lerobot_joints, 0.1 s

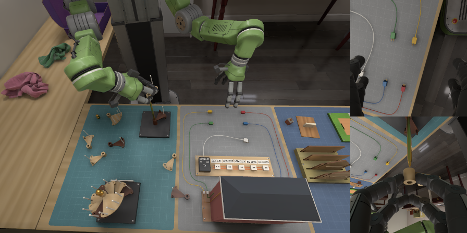R joints -11 -1 72 35 106 -152 -120, 462 35 237, -33 56 -76, -86 -50 0, 12, tips 18 -12 145, 18 16 146, -18 6 145, -18 -6 145. L joints 30 -23 66 67 140 137 101, 438 348 139, 13 -16 -98, -99 -1 -13, 126, tips 18 74 147, 18 -74 147, -18 -74 147, -18 74 147. Torso joints 762. Base. Camera 901 72 734, -54 6 -84, 15 99 -3
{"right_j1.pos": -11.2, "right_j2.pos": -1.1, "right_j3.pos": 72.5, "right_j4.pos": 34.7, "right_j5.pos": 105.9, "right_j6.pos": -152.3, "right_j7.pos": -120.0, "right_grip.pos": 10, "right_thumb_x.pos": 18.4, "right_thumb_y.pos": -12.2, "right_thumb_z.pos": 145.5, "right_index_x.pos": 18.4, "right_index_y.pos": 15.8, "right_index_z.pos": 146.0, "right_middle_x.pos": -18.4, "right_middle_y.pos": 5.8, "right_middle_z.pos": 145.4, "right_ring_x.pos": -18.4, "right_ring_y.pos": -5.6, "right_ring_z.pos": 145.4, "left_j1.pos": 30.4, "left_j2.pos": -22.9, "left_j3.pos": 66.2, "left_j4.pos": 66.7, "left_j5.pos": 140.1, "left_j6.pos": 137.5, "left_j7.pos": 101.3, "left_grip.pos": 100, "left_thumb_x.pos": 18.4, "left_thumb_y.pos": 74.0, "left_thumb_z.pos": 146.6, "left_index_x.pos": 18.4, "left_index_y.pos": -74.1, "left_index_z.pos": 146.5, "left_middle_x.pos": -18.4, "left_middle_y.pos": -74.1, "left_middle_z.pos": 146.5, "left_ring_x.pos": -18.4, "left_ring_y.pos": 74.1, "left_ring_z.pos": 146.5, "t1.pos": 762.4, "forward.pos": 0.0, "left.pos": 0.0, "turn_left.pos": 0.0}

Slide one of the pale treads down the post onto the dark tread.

{"right_j1.pos": -11.6, "right_j2.pos": 0.5, "right_j3.pos": 71.1, "right_j4.pos": 32.9, "right_j5.pos": 105.9, "right_j6.pos": -153.3, "right_j7.pos": -120.5, "right_grip.pos": 0, "right_thumb_x.pos": 18.4, "right_thumb_y.pos": -3.7, "right_thumb_z.pos": 141.6, "right_index_x.pos": 18.4, "right_index_y.pos": 4.4, "right_index_z.pos": 141.9, "right_middle_x.pos": -18.4, "right_middle_y.pos": -5.4, "right_middle_z.pos": 140.1, "right_ring_x.pos": -18.4, "right_ring_y.pos": 5.2, "right_ring_z.pos": 140.6, "left_j1.pos": 30.4, "left_j2.pos": -22.9, "left_j3.pos": 66.2, "left_j4.pos": 66.6, "left_j5.pos": 140.1, "left_j6.pos": 137.5, "left_j7.pos": 101.3, "left_grip.pos": 100, "left_thumb_x.pos": 18.4, "left_thumb_y.pos": 74.0, "left_thumb_z.pos": 146.6, "left_index_x.pos": 18.4, "left_index_y.pos": -74.1, "left_index_z.pos": 146.5, "left_middle_x.pos": -18.4, "left_middle_y.pos": -74.1, "left_middle_z.pos": 146.5, "left_ring_x.pos": -18.4, "left_ring_y.pos": 74.1, "left_ring_z.pos": 146.5, "t1.pos": 762.4, "forward.pos": 0.0, "left.pos": 0.1, "turn_left.pos": 0.0}
